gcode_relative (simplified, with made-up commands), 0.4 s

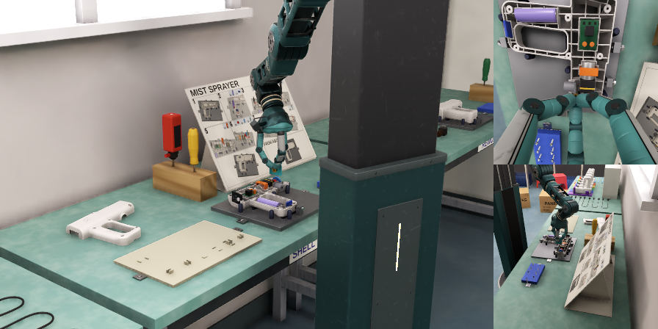R 446 -127 104, -9 4 -100, 98 -15 -9, 2, tips 0 -8 151, 8 4 151, -10 6 151. Base. Camera -1048 878 674, 81 -50 -30, -52 -85 0

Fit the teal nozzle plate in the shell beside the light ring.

G91 G1 X12.1 Y-15.1 Z-0.7 A-2.8 B-2.1 C-45.7 S0.0
